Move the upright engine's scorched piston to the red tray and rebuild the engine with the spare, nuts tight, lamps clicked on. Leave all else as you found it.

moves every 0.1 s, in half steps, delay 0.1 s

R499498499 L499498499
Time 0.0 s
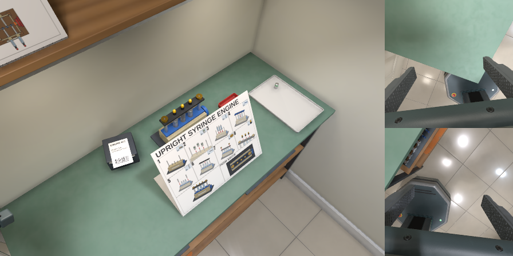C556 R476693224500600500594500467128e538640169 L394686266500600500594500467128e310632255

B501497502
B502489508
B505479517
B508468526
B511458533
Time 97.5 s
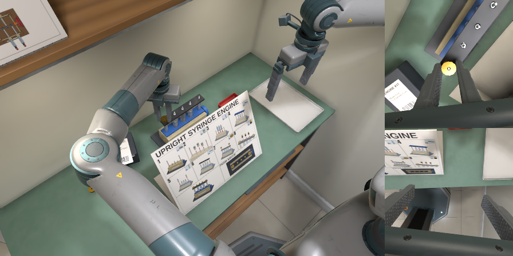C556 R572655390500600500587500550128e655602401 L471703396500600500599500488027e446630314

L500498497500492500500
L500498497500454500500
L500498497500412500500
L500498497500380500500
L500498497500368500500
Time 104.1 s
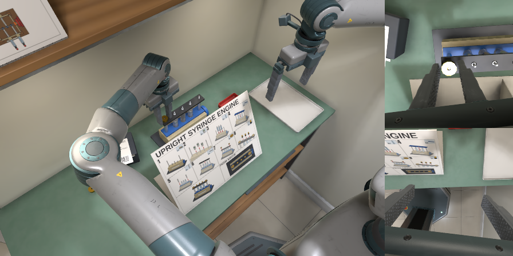C556 R572655390500600500587500550128e655602401 L471703396500600500583500555035e446629314

L501498499501628501500
L500498497499590501500
L500500497499546501500
hold
L500498497500502500465
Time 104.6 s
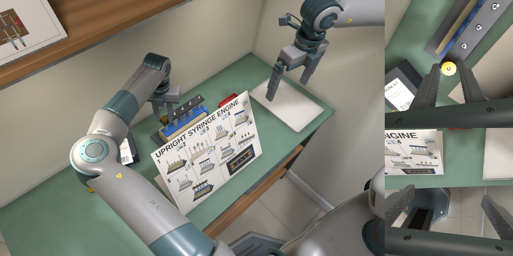C556 R572655390500600500587500550128e655602401 L471703396500600500599500490035e446630314

hold
hold
hold
L500498497500492500500
L500498497500454500500
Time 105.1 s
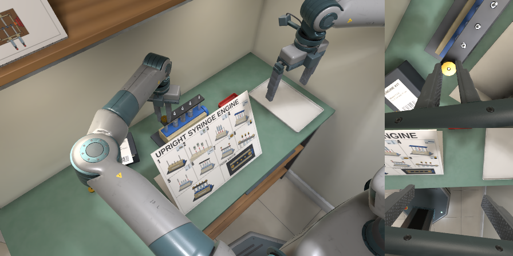C556 R572655390500600500587500550128e655602401 L471703396500600500599500489025e446631314

L501498499501412499500
L500498497501380499500e504490504
L500498497501368499500
L500498497500366500500
L500498497500366500500
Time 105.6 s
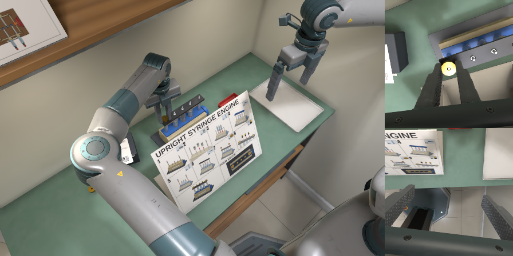C556 R573655390500600500587500550128e655602401 L471703396500600500575500566025e446628314

L500498497501364501500
L500498497501364501500e506488503
L500498497500364500500
L500498497500364500500
L499498496501364501500
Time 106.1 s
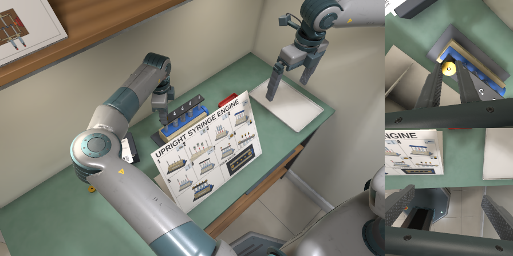C556 R573655390500600500587500550128e655602401 L471703396500600500482500598025e447626314

L499498496501364501500e507484504
L499498496500366500500
L499498496500366500500
L500498494501364501500
L500498494501364501500e508482503
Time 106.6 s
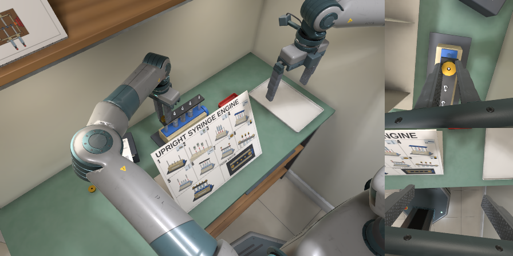C556 R573655390500600500587500550128e655602401 L471703396500600500407500536025e448622314

L500498494500364500500
L500498494500366500500
L500498494500364500500e514478508
L500498494500364500500
L501498496500364500500
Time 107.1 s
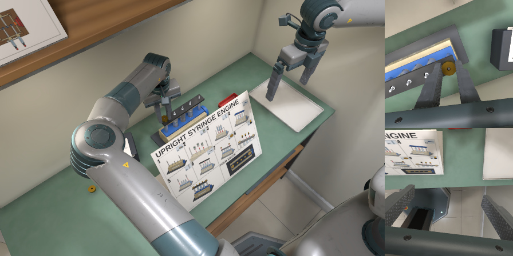C556 R572655390500600500587500550128e655602401 L471703396500600501415500447025e449618314

L501498496500366500500
L501498496500366500500
L501498496500364500500
L501498496500364500500
L501498496501364499500e518476510
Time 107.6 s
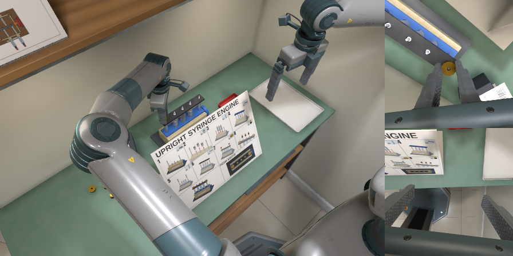C556 R572655390500600500587500550128e655602401 L471703396500600500512500401025e452612315

L501498496501364499500
L501498496500372500500
L501498496500410500500
hold
hold
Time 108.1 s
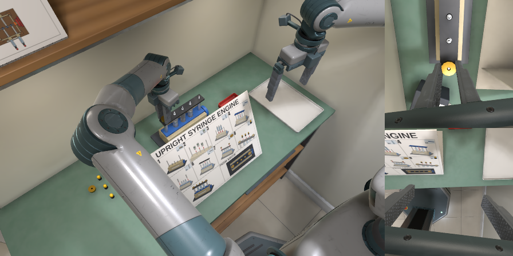C556 R572655390500600500587500550128e655602401 L471703396500600500579500439025e456607316

hold
hold
L501500499500500500510
hold
L500498497
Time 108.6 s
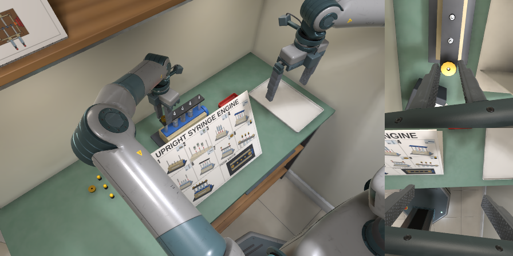C556 R572655390500600500587500550128e655602401 L471703396500600500580500440035e456607316

hold
L500498497500508500500
L500498497500546500500
L500498497500588500500
L500498497500620500500
L500498497500632500500
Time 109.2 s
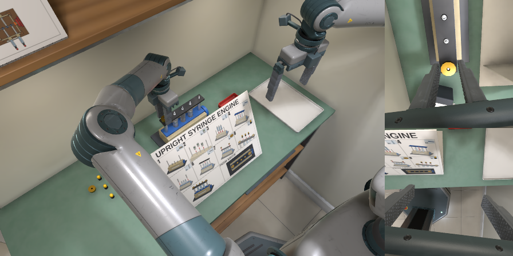C556 R573655390500600500587500550128e655602401 L471703396500600500564500423035e455609316

L500498497500634500500
L500498497500634500500e490528501
L499498499500634500500
L500498497500636500500
L500498497500636500500
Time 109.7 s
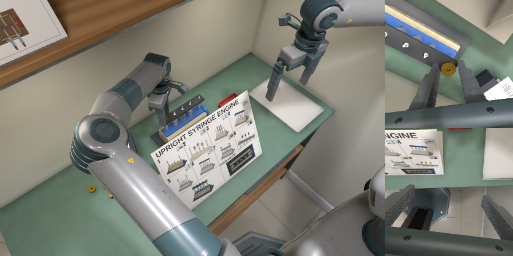C556 R572655390500600500587500550128e655602401 L471703396500600500459500409035e451616315

L501498499500636500500
L501500499500636500500e494524503
L501498499500636500500
L500500497500634500500
L500498497500634500500
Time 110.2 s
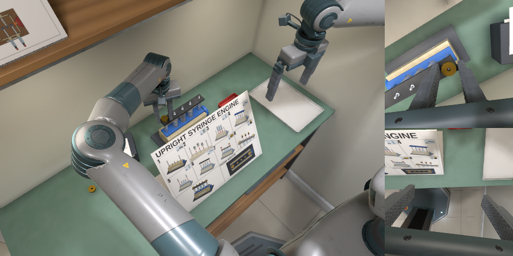C556 R572655390500600500587500550128e655602401 L471703396500600500401500488035e449620315

L500498497500634500500
L500498497500636500500e497520503
L500498497500636500500
L500498497500636500500
L500498497500636500500
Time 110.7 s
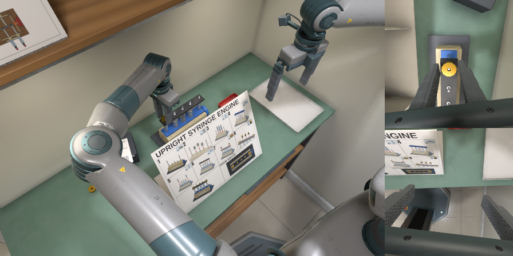C556 R572655390500600500587500550128e655602401 L471703396500600500431499572035e447624314

L500500497500634500500e500516506
L501498499500634500500
L500498497500636500500
L500498497499636501500
L500498497499636501500
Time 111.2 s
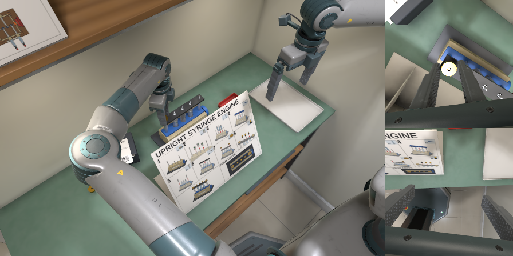C556 R572655390500600500587500550128e655602401 L471703396500600501536499593035e446628314

L500498497500634500500
L500498497500634500500e501512504
L500500497500636500500
L501498499500628500500
L501498499500590500500
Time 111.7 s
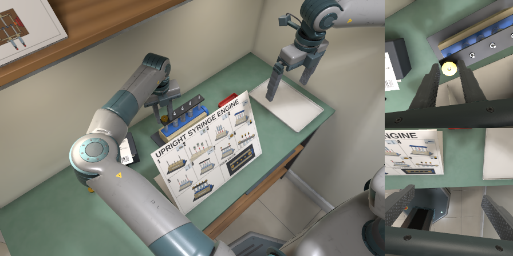C556 R572655390500600500587500550128e655602401 L471703396500600500598500518035e446630314

L500498497500546500500
hold
L500498497501502501465
hold
hold
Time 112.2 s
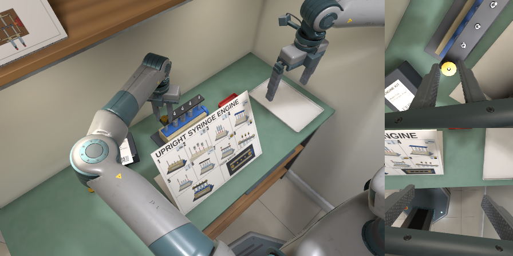C556 R572655390500600500587500550128e655602401 L471703396500600500599500488027e446631314

L500498497500500500500
hold
L500494497
L500492497500494500500
L500492497500458500500
L500492497500416500500
L500492497500386500500e507488507
L500492497500374500500e507482504
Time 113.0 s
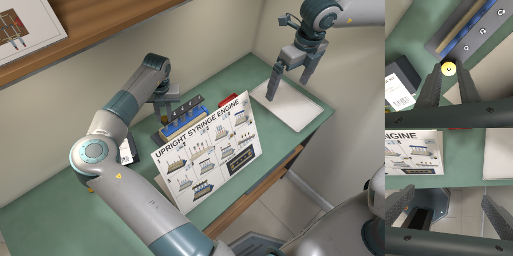C556 R572655390500600500587500550128e655602401 L471703396500600500600500510027e446631314

L500492497500372500500
L500492497500372500500
L500492497500372500500
L500492497500372500500
L500492497500372500500
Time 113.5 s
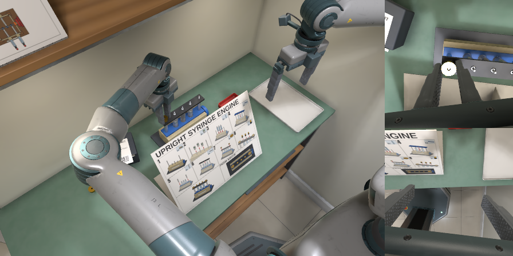C556 R572655390500600500587500550128e655602401 L471703396500600500540500592027e447627314

L500492497500372500500e509484506
L499492496500372500500e509482506
L499492496500372500500e510482507
L499492496500372500500
L499492496500372500500
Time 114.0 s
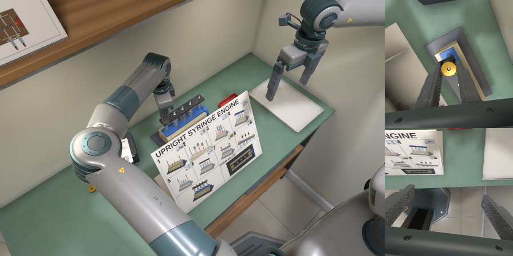C556 R573655390500600500587500550128e655602401 L471703396500600500447500585027e448624314

L499492496500372500500
L500492494500372500500
L500492494500372500500
L500492494500372500500e511480506
L501494496500374500500e513478507
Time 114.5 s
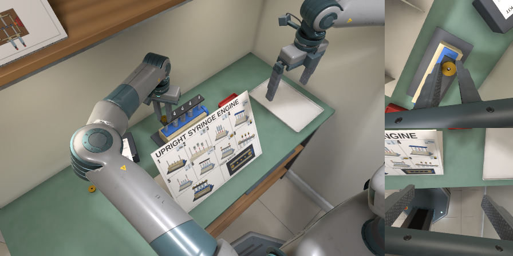C556 R572655390500600500587500550128e655602401 L471702396500600500400500504027e448620314

L501498496500380500500
L501500496500416500500
L500500494500456500500
hold
hold
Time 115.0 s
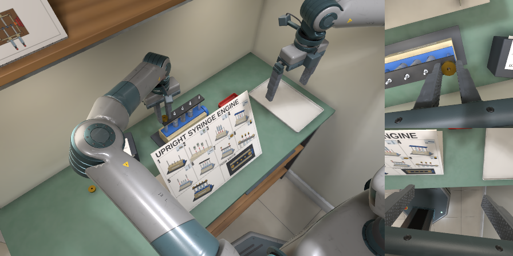C556 R572655390500600500587500550128e655602401 L471702396500600501418500443027e449617314

hold
L501482496
L500466494
L496446490499506501500
L489442480500510500500
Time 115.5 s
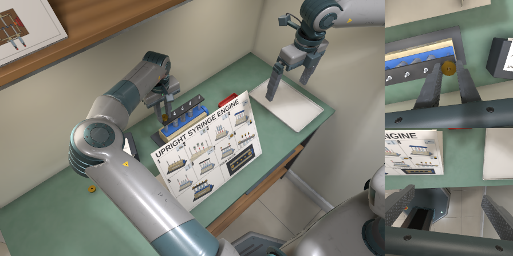C556 R572655390500600500587500550128e655602401 L471699396500600501419500442027e450615313

L476456465500518500500
L462476448499524499500
L446490430499534499500
L437496418499540499500
L433496411500544500500e447504417
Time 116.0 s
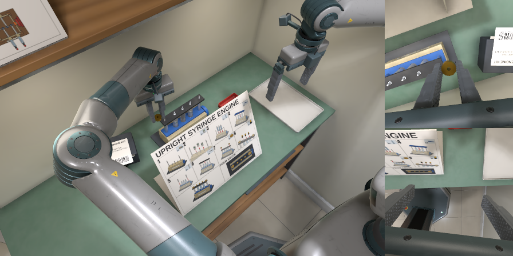C556 R572655390500600500587500550128e655602401 L464692386500600500410500457027e441613301

L432498410500544500500
L432500410499544501500
L433504411499544501500
L435512415499546501500
L437520418499546499500
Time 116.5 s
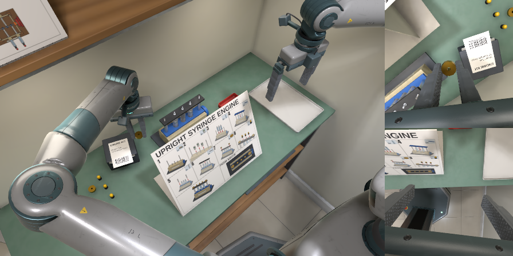C556 R572655390500600500587500550128e655602401 L448693367500600501401500489027e431615281

L439532422499544499500
L440542427500544500500e473532434
L440552432499544501500
L442560437499544501500
L443568438499544501500
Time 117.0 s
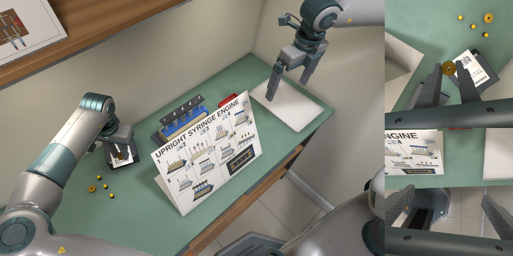C556 R572655390500600500587500550128e655602401 L435701351500600500403500523027e424623266

L446574441500544500500
L446576441500546500500
L446576441500546500500
L446576444501546501500
L446576444501544501500e494532460
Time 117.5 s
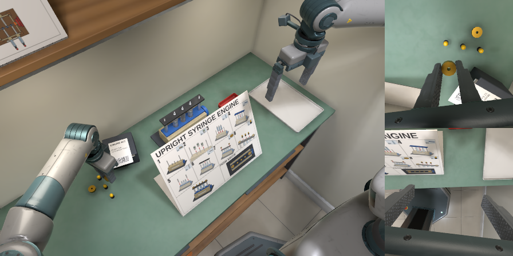C556 R572655390500600500587500550128e655602401 L423716339500600500415500552027e422631256

L452576446500538500500
L456574454499532501500
L472576469499524501500
L486576483501516501500
L496562493
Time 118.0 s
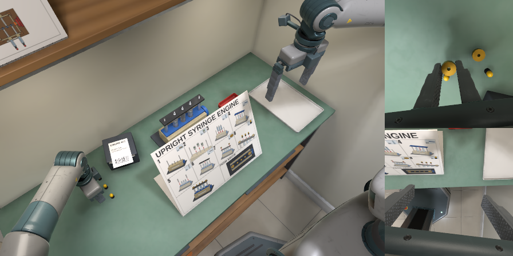C556 R572655390500600500587500550128e655602401 L413736329500600500433500575027e421640249

L500542497
L504520499
hold
hold
hold
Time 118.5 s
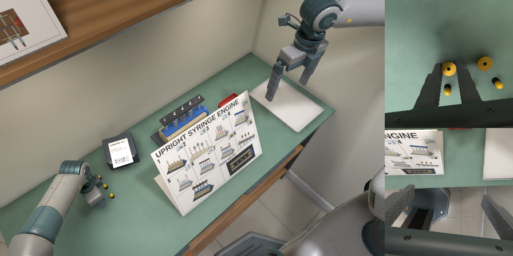C556 R572655390500600500587500550128e655602401 L412743328500600501435499576027e420642249

hold
L501502499499500499518
hold
hold
hold
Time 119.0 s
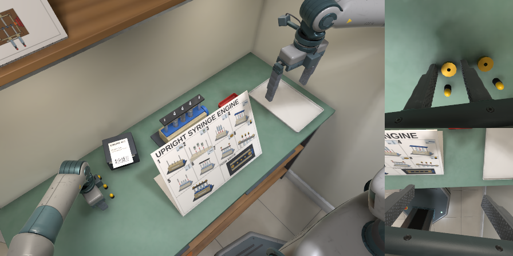C556 R572655390500600500587500550128e655602401 L412744328500600500435500576045e420643250

L504486499
L504472499
L506450503
L510428510
L523414523500500500508e503462511
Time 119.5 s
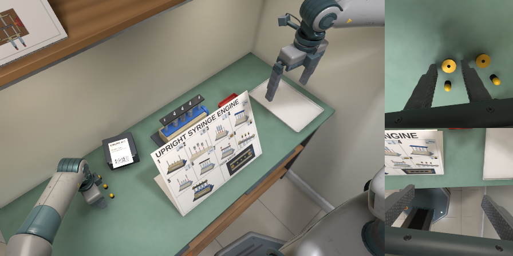C556 R572655390500600500587500550128e655602401 L413737329500600500435500576045e421640249

L537408539
L551410556
L560410568
L568414573
L572420577
